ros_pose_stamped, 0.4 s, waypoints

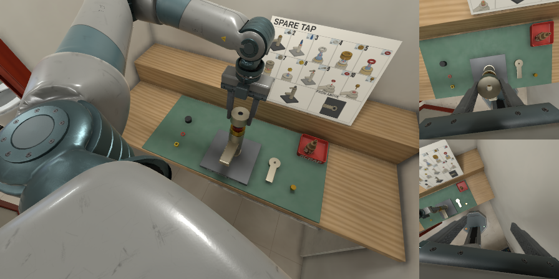R 463 -182 776, 4 -13 -99, -22 -97 12, 128. L 472 270 235, 0 0 -100, 34 -94 0, 59. Base. Head 44 56. Camera 106 51 718, 40 39 -83, 70 -72 0
right_pose: {position: {x: 0.4632, y: -0.1821, z: 0.7762}, orientation: {x: 0.991, y: -0.111, z: 0.027, w: 0.065}}
right_gripper: {position: 0.1280}
left_pose: {position: {x: 0.4716, y: 0.2699, z: 0.2350}, orientation: {x: -0.985, y: -0.171, z: -0.001, w: 0.000}}
left_gripper: {position: 0.0586}
base: {forward: 0.0000, left: 0.0000, turn_left: 0.000}
head: {pan: 0.771, tilt: 0.972}

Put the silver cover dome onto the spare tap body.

right_pose: {position: {x: 0.4632, y: -0.1817, z: 0.7762}, orientation: {x: 0.991, y: -0.111, z: 0.027, w: 0.065}}
left_pose: {position: {x: 0.4713, y: 0.2698, z: 0.1996}, orientation: {x: -0.985, y: -0.171, z: -0.001, w: 0.000}}
left_gripper: {position: 0.0486}
head: {pan: 0.769, tilt: 0.971}
